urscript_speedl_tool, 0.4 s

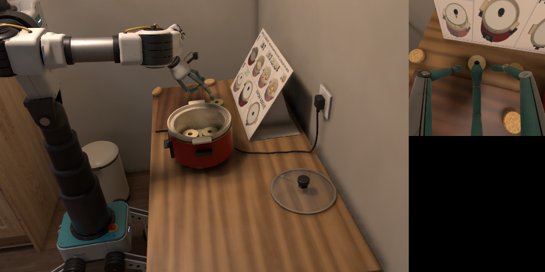R -64 749 1318, 50 86 14, -17 25 -95, 80, tips 0 -48 200, 41 24 200, 38 -22 122. Camera 807, -5 58 81, 100 9 0

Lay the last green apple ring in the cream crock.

speedl(in_tool([0.000, 0.001, 0.071, 0.00, 0.00, 0.00]), a=5)
rq_move(139)
set_thumb([0.000, 0.000, 0.000])
set_index([0.000, 0.000, 0.000])
set_middle([0.000, 0.000, 0.000])
